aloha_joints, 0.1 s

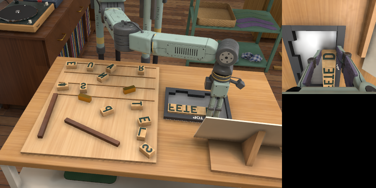R joints -27 98 -89 63 -83 95 -13, 564 550 39, 0 0 -100, 98 22 0, 44. Torso joints 617. Base. Camera 1369 522 728, -73 -23 -64, -33 94 3
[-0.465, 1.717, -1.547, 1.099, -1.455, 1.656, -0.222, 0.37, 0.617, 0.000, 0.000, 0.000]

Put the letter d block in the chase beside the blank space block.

[-0.465, 1.717, -1.547, 1.099, -1.455, 1.656, -0.222, 0.49, 0.617, 0.000, 0.000, 0.000]
